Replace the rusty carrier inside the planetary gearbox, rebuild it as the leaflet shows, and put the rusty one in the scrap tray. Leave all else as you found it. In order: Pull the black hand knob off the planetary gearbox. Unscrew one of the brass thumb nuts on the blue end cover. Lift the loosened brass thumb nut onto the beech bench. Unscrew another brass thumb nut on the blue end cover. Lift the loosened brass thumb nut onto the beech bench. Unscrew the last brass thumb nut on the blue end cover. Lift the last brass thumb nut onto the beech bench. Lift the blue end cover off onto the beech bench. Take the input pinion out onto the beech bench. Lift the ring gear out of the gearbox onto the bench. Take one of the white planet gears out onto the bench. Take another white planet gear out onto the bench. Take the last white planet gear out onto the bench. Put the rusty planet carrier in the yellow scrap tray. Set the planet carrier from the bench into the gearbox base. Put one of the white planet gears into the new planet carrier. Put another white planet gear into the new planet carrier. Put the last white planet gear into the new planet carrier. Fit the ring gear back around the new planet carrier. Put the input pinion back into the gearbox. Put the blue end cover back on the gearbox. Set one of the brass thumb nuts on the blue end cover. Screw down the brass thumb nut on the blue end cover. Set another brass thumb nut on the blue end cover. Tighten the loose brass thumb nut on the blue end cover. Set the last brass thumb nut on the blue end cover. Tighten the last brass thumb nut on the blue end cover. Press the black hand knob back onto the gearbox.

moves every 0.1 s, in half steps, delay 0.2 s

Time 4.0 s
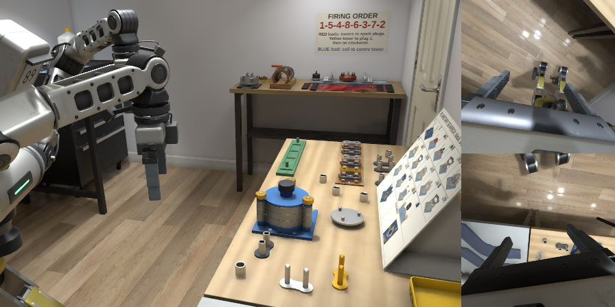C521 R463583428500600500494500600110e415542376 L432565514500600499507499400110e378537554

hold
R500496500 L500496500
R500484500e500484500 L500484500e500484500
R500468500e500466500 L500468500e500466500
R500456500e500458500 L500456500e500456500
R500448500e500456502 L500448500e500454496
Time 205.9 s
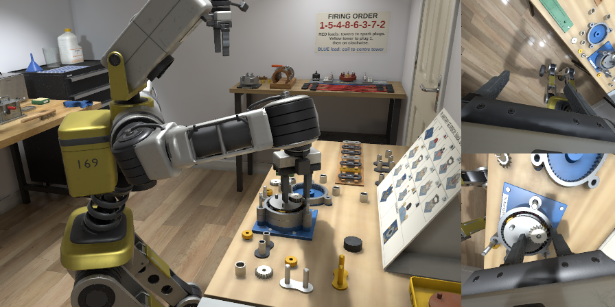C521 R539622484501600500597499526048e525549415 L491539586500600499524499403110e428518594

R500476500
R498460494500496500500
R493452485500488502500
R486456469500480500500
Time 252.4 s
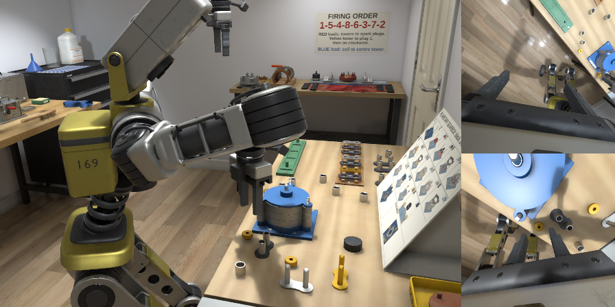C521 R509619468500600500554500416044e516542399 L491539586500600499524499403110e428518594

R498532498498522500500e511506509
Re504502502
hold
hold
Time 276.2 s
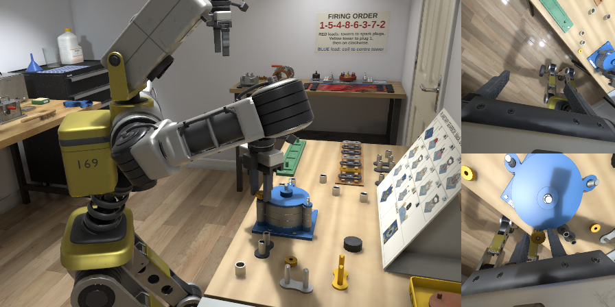C521 R516616479500600500571500429036e520542409 L491539586500600499524499403110e428518594

R500500500500384500500
R500500500502386500500
R500502500502386500500e502512496
R500500500500386500500
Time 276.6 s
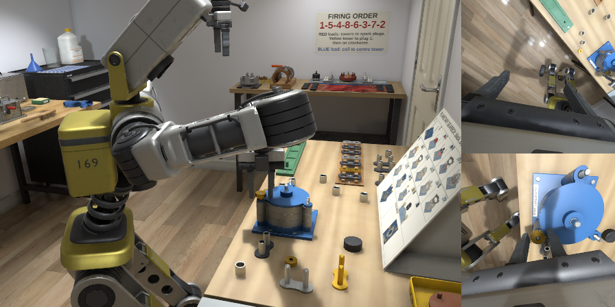C521 R516616479500600500600500509036e522546408 L491539586500600499524499403110e428518594

R500500500500386500500
R500500500500386500500
R500500500500384500500e504512500
R500500500500384500500
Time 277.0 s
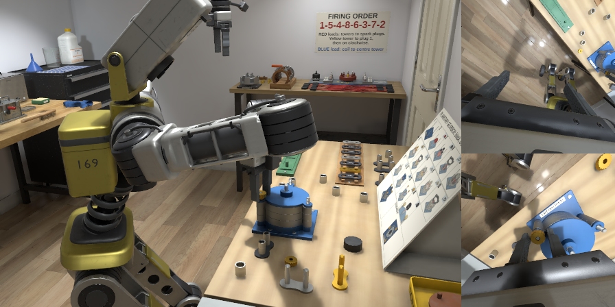C521 R516616478500600500557500582036e522549407 L491539586500600499524499403110e428518594

R500500500500386500500e502508498
R500500500502386500500
R500500500502386500500
R500500500500386500500e502506502
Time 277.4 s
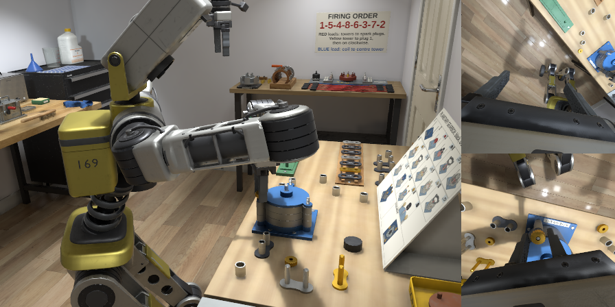C521 R516616478499600500484500599036e523552407 L491539586500600499524499403110e428518594

R500500500500394498500
R500500500500434498500
R500502500500476500500
hold
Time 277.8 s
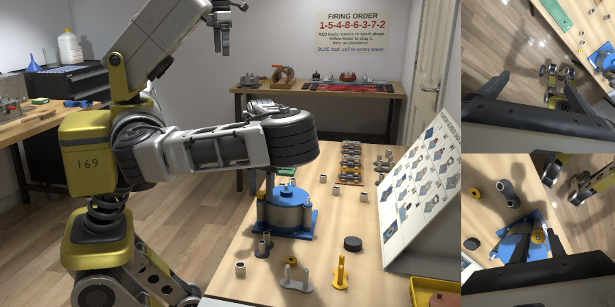C521 R516616479500600500412500548036e523554407 L491539586500600499524499403110e428518594

hold
R500500500500502500464
hold
hold
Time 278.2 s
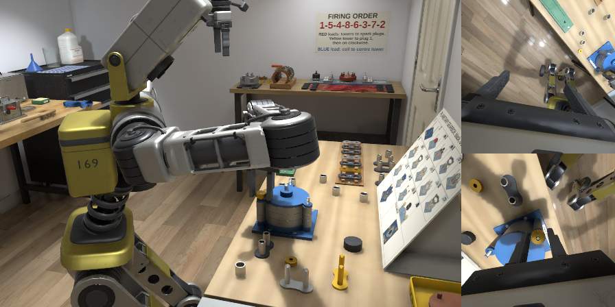C521 R516617479500600500410500544036e524555407 L491539586500600499524499403110e428518594

hold
R500500500500508500500
R500500500500548500500
R500500500500592500500
